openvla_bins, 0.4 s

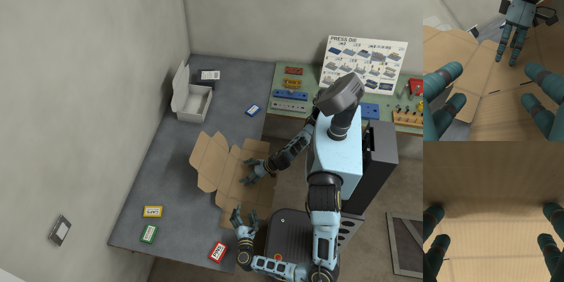R 176 162 1672, -66 31 68, -24 77 -59, 97, tips 17 -56 131, 19 57 131, -19 57 132, -19 -57 132. L 147 317 1472, 3 -75 66, 88 33 33, 60, tips 19 38 131, 19 -38 131, -19 -38 131, -19 38 131. Base. Camera 1462, -6 -61 -79

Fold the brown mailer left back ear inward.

126 128 130 120 155 109 223 128 128 128 128 128 128 128 128 128 128 128 128 111 127 133 130 104 151 180 128 136 128 128 120 128 128 120 128 128 136 128 128 128 128
